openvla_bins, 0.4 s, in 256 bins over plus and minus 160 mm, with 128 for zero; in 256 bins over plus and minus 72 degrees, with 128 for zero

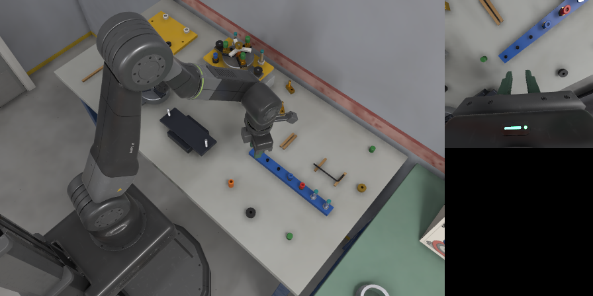R 98 3 1093, 1 49 87, 26 84 -48, 28. Base. Camera 1068, -1 -49 -87

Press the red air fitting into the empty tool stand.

197 170 123 128 143 154 65 128 128 128
